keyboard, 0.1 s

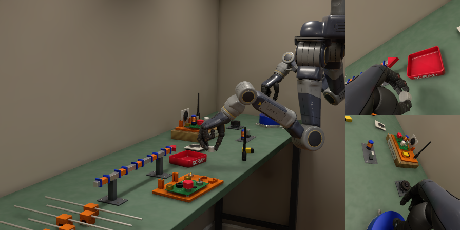R 501 395 2442, 0 100 0, -95 0 -30, 17, tips 15 25 124, 15 70 126, 6 43 74, -10 40 66, -21 39 59. L 145 443 1698, -2 100 2, 98 2 -21, 15, tips 16 -31 125, 24 -60 126, 6 -62 125, -11 -43 56, -22 -41 51. Base. Camera 533, 0 19 98, 100 -1 0

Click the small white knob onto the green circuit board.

R> x1 L> a6 s24 q2 x15
